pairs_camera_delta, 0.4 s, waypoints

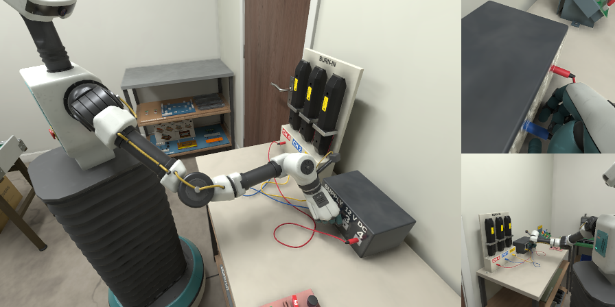R 327 200 754, 38 50 77, 34 70 -63, 13, tips 17 27 106, 17 67 108, 7 43 74, -10 40 65, -22 39 59. Base. Camera 660, -3 -81 -59

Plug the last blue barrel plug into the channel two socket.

position x=-10 y=-10 z=-10 rotation rx=+0.1 ry=+0.0 rz=+0.0 grip=+16 thumb thumb_x=-2 thumb_y=-11 thumb_z=+1 index index_x=-1 index_y=+11 index_z=+0 middle middle_x=+0 middle_y=+0 middle_z=+1 ring ring_x=+0 ring_y=+0 ring_z=+1 little little_x=+0 little_y=+0 little_z=+1 | base forward=+0 left=+0 turn_left=+0.1
